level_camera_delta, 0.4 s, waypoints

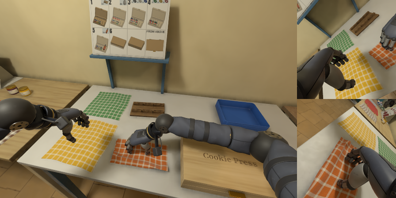R -45 559 314, 0 100 -1, -99 0 14, 61, tips 15 9 124, 21 85 125, 4 84 125, -12 85 122, -28 86 109. L -264 400 307, 1 100 1, -24 1 -97, 55, tips 15 -12 124, 21 -82 125, 4 -82 126, -12 -82 122, -28 -84 110. Base. Head 1 38. Camera 574, 0 62 79, 100 0 0

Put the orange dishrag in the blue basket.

R501504499499500500489t500505500i500494500m500495500r500495500l500496500 L500500500500500500501t500501500i499500500m500500500r500500500l500500500 B500500500
